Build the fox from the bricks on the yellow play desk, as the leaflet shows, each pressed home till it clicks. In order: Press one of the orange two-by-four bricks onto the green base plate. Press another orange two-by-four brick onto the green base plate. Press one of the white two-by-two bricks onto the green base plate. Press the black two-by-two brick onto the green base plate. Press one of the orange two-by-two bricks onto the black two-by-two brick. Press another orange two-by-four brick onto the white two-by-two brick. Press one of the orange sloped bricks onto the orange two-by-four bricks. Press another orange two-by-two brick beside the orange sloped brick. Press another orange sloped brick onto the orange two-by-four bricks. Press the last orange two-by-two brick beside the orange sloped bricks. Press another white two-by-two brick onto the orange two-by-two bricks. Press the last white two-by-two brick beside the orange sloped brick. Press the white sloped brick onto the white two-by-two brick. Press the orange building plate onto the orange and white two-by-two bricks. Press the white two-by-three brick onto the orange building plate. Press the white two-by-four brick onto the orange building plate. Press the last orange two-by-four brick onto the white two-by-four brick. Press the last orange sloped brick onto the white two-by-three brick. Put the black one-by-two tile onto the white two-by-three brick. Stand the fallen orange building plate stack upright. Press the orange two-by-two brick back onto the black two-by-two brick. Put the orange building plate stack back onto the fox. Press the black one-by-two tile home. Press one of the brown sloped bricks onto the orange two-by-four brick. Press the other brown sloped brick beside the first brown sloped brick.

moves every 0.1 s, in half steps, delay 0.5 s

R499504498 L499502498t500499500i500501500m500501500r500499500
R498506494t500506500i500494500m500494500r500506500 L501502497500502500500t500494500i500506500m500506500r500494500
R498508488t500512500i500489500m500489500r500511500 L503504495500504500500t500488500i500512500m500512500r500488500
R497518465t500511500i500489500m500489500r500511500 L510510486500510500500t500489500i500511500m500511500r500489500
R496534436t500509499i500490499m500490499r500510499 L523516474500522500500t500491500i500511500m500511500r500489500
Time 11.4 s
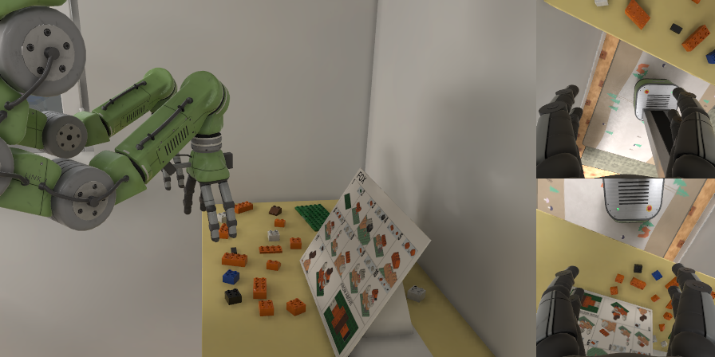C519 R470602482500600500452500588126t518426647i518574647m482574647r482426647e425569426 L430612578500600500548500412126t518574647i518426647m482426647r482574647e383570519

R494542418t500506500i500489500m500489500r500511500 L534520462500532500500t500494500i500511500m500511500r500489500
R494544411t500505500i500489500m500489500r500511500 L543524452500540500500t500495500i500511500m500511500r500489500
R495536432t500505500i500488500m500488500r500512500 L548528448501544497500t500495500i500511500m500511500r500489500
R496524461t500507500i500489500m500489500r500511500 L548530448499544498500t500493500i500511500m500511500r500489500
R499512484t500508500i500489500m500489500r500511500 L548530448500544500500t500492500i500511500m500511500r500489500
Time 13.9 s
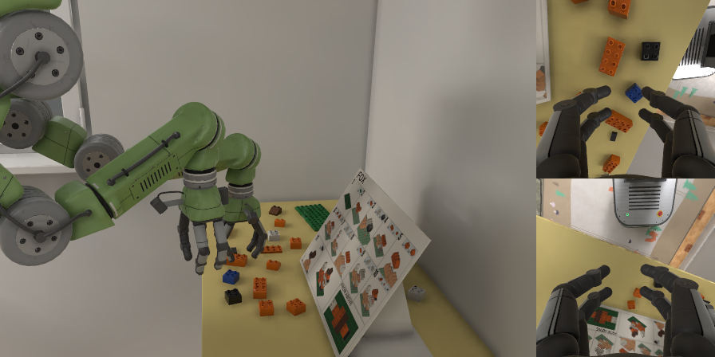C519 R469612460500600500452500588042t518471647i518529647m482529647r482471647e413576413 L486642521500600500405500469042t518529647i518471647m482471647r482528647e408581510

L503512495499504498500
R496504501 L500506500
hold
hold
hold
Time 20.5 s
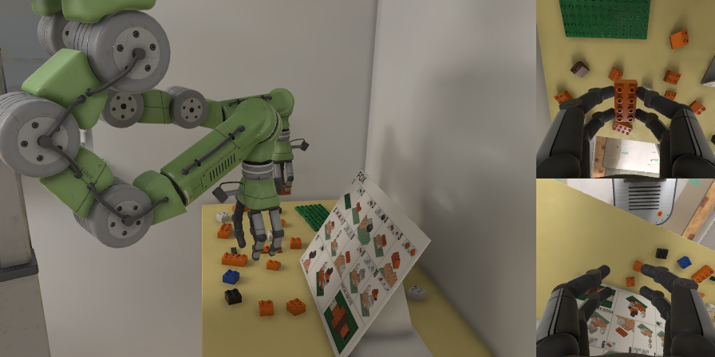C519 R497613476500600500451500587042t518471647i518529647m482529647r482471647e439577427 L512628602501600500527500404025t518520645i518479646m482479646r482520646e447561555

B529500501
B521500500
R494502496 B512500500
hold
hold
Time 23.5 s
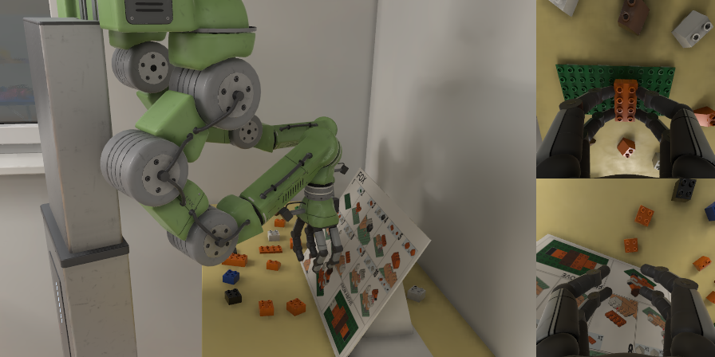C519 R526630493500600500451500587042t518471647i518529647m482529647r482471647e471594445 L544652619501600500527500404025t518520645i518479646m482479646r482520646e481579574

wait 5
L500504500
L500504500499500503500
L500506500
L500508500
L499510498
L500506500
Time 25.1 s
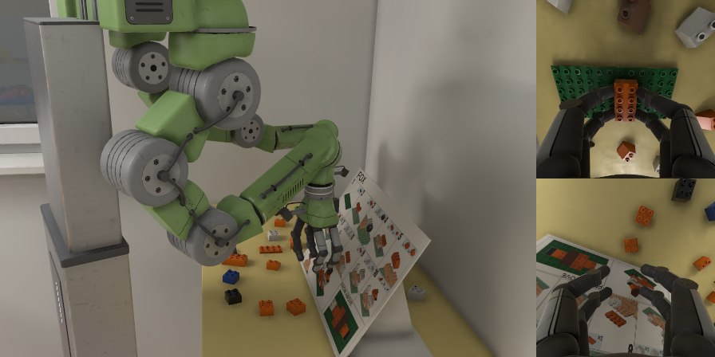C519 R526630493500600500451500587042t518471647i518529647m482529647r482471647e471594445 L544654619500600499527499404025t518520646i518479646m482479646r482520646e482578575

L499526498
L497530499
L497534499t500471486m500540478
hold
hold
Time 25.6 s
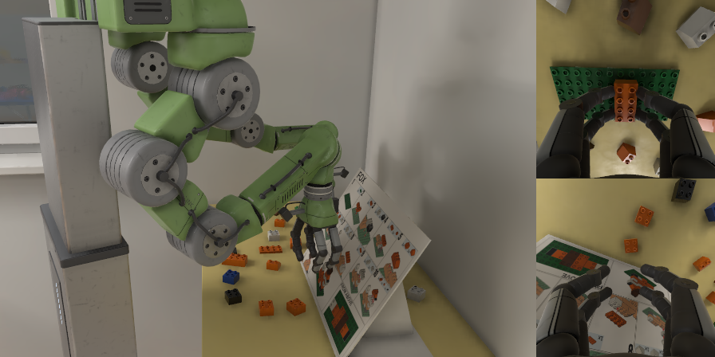C519 R526630493500600500451500587042t518471647i518529647m482529647r482471647e471594445 L544655619500600500527500404025t518520645i518480645m482480645r482520645e482578575

hold
L499526498t500478490i500532485m500532485r500468485
L499522498t500492498i500512497m500512497r500488497
L499516498t500501500i500500501m500500501r500500501
L497510499t500501500i500499500m500499500r500501500
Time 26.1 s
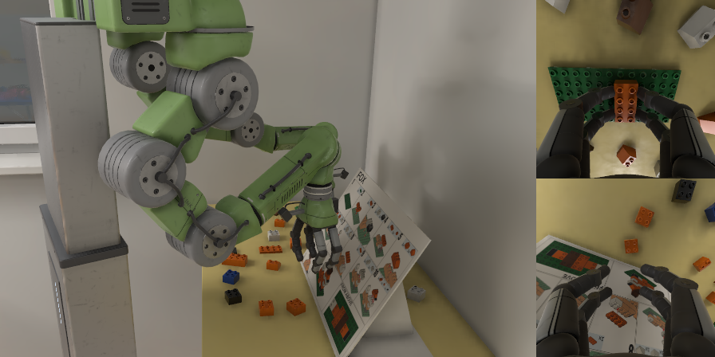C519 R526630492500600500451500587042t518471647i518529647m482529647r482471647e471594445 L544656619501600500527500404025t518520645i518480645m482480645r482520645e483578575

L497508499t500501500i500499500m500499500r500501500
L499502498t500502499i500499499m500499499r500501499
Lt500505500i500496500m500496500r500505500
L499498498t500506500i500494500m500494500r500506500
L498496501t500504501i500495501m500496501
L498492501
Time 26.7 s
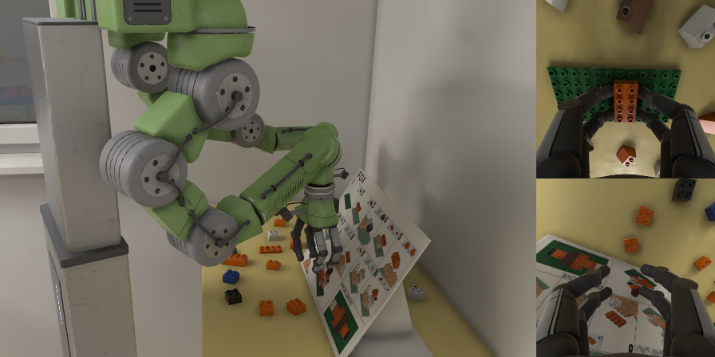C519 R526630493500600500451500587042t518471647i518529647m482529647r482471647e471594445 L544656619500600499527499404029t518522646i518477646m482477646r482522646e483579575

L492482502500498500500m500499501r500501501
L481470506500496500500
L456472512500492500500
L431478520501486502500
L410488527499482503500
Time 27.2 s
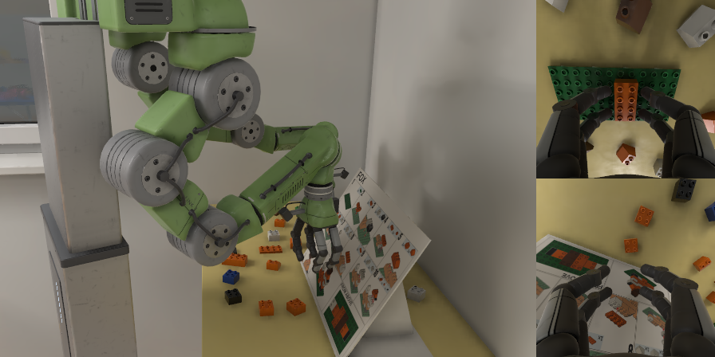C519 R526630493500600500451500587042t518471647i518529647m482529647r482471647e471594445 L544655618500600499527499404041t518529646i518472646m482472646r482528646e482579575

L395496534498480501500
L390502536500478500500e435524494
L389502534501478502500
L389500534499478503500
L393500533499478503500
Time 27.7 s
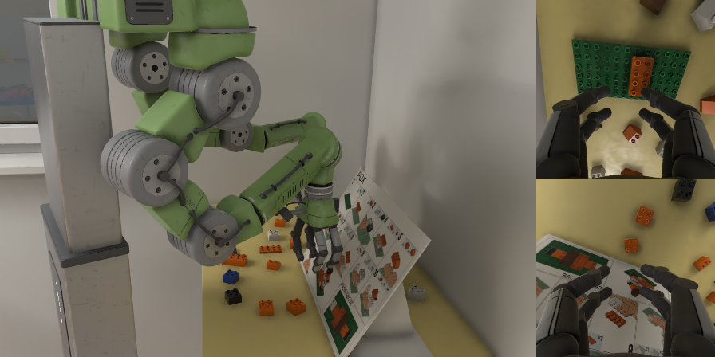C519 R526630493500600500451500587042t518471647i518529647m482529647r482471647e471594445 L532648622500600500534500406042t518529646i518471646m482471647r482529647e475581573

L395504532501478502500
L400506530501480502500
L422510525501484502500
L447514517501490502500
L471514507499494503500
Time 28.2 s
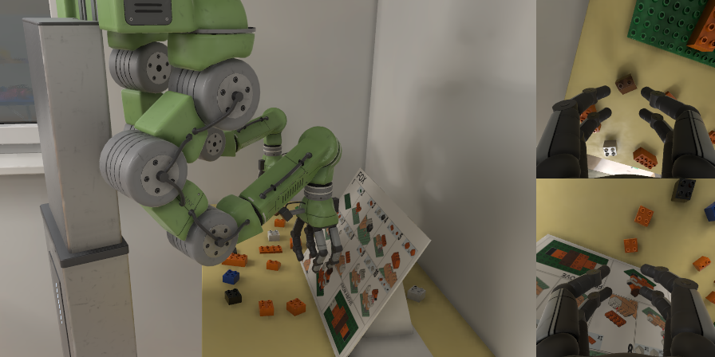C519 R526630493500600500451500587042t518471647i518529647m482529647r482471647e471594445 L502647632500600499553499415042t518529646i518471646m482471647r482529647e456587571

L488510502
hold
hold
hold
hold
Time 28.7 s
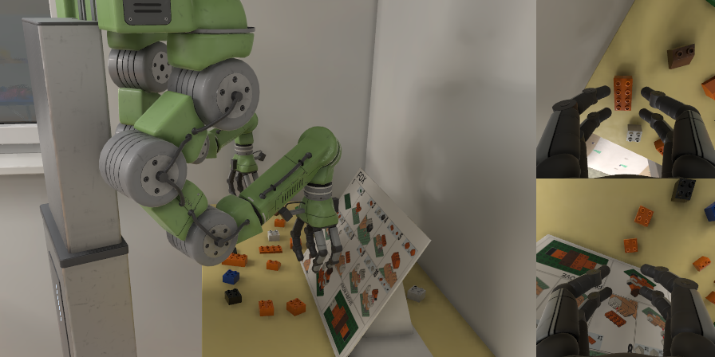C519 R526630493500600500451500587042t518471647i518529647m482529647r482471647e471594445 L481649638500600499565499424042t518529646i518471646m482471647r482529647e446589570

hold
L500506500502500499500
L500510500
L501516497501500497500
L502520499503500497500
L499522498
L499520498t500498500i500503500m500503500r500497500
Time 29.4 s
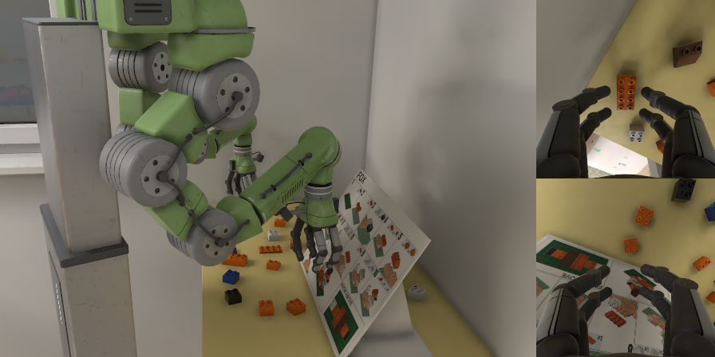C519 R526630493500600500451500587042t518471647i518529647m482529647r482471647e471594445 L480650638499600499565500424042t518529646i518471646m482471647r482529647e446589570

L500518500t500492500i500508500m500509500r500491500
L500514500t500489500i500512500m500512500r500488500
Lt500498500i500504499m500505499r500495499
Lt500489496i500518494m500518493r500481493
Lt500477490i500533484m500534483r500466483
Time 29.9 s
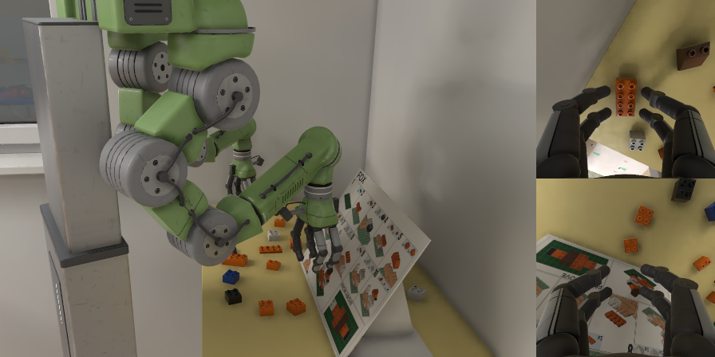C519 R526630493500600500451500587042t518471647i518529647m482529647r482471647e471594445 L481654638500600500565500424042t518529646i518471646m482471647r482529647e445591569

Lt500470485i500541477m500542476r500458475
Lm500541476
hold
Lt500472486
Lr500460477
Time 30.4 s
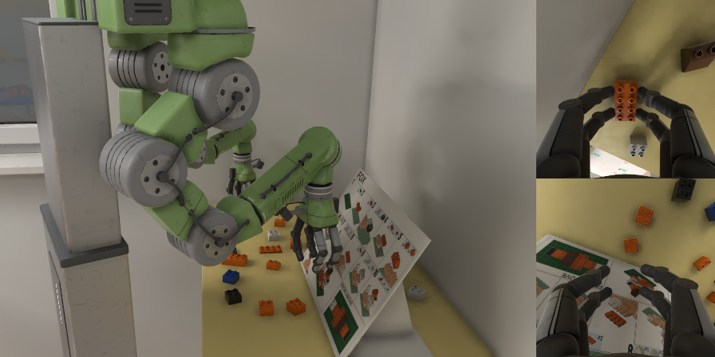C519 R526630493500600500451500587042t518471647i518529647m482529647r482471647e471594445 L481657638500600501565500424027t518522646i518478646m482479646r482522647e445592569

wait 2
L499498498
L501492497
L505476496500504500500
L513464494500512500500
L534464483500530500500
L558472471500550500500
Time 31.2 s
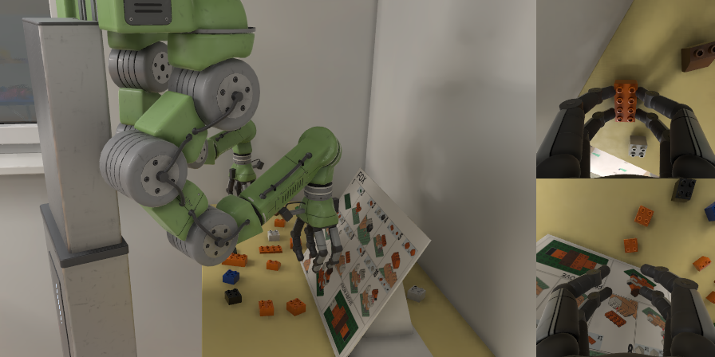C519 R526630493500600500451500587042t518471647i518529647m482529647r482471647e471594445 L481657638500600501565500424025t518520645i518479646m482480646r482520646e445592569

L578482462500568500500e530494496
L591492456500578500500e537498496
L596498452499584498500
L596498452499586498500
L596498452499584498500
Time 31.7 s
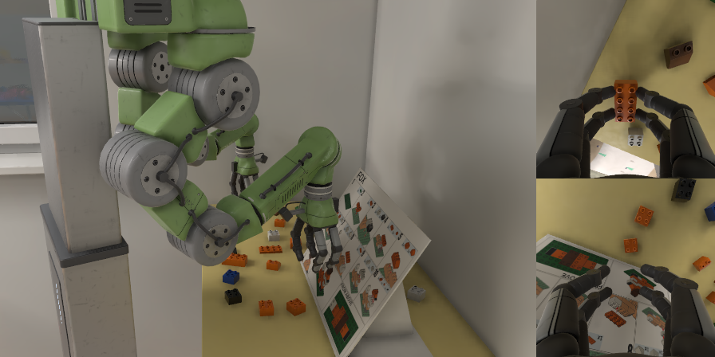C519 R526630493500600500451500587042t518471647i518529647m482529647r482471647e471594445 L484650637500600501556500417025t518520645i518479646m482480646r482520646e447590569

L596498452499584498500
L596498452499586498500
L596498452499586498500
L594498453499582498500
L589502456499576498500
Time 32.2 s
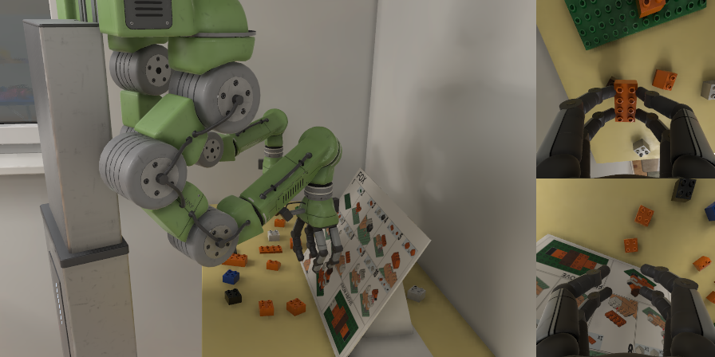C519 R526630493500600500451500587042t518471647i518529647m482529647r482471647e471595445 L509647625501600501486501401025t518520645i518479646m482480646r482520646e457590567

L570508464499562498500
L549512476499544498500
L525512488499524498500
L509508495501510497500
hold
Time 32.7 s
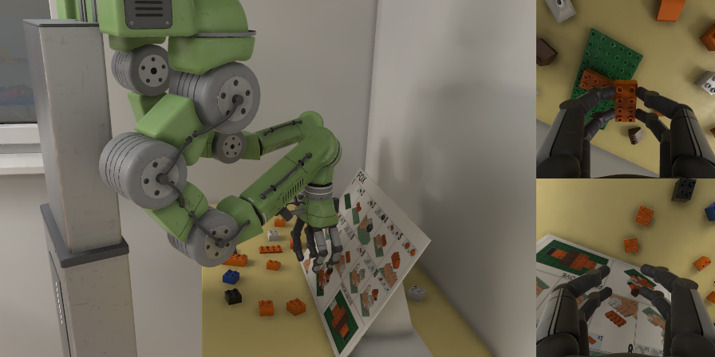C519 R526630493500600500451500587042t518471647i518529647m482529647r482471647e471595445 L535646612501600499419500441025t518520645i518479646m482480646r482520646e472587568

L498502501500500500500
hold
hold
hold
hold
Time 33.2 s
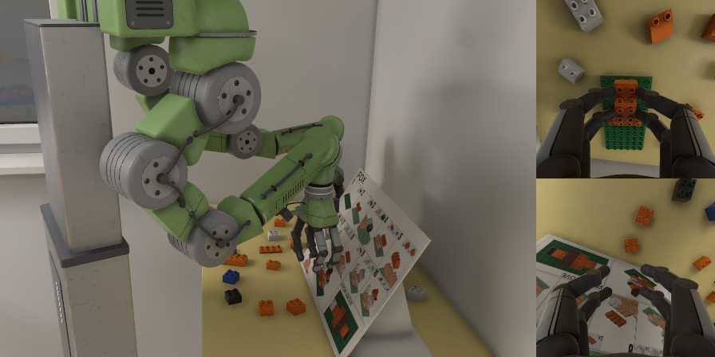C519 R526630493500600500451500587042t518471647i518529647m482529647r482471647e471595445 L548648606501600499403501474025t518520645i518479646m482480646r482520646e481584567

hold
L497502499
L497504499
L498510501
L498514501
L498518501
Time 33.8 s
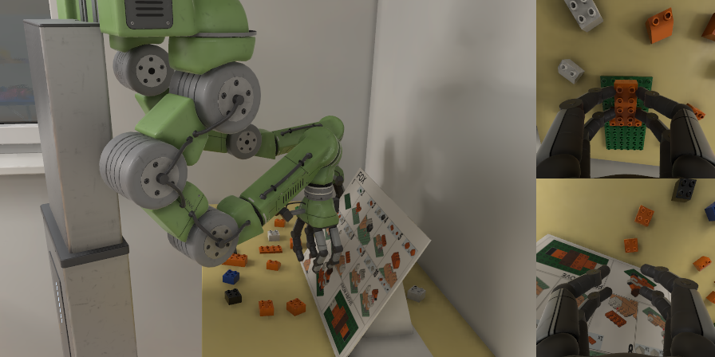C519 R526630493500600500451500587042t518471647i518529647m482529647r482471647e471595445 L547648607501600499403501474025t518520645i518479646m482480646r482520646e481584567

L500520500
L500518500
L500514500
L499508503
L498508501
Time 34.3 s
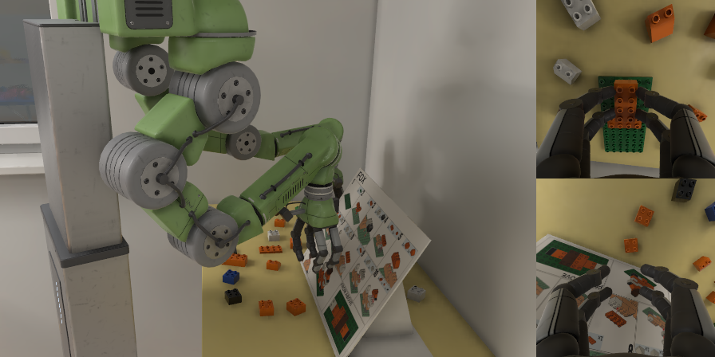C519 R526630493500600500451500587042t518471647i518529647m482529647r482471647e471595445 L547651607501600499403500474025t518520645i518479646m482480646r482520646e480584567

L500508500
L500508500
L499514498
L499518498
L499522498
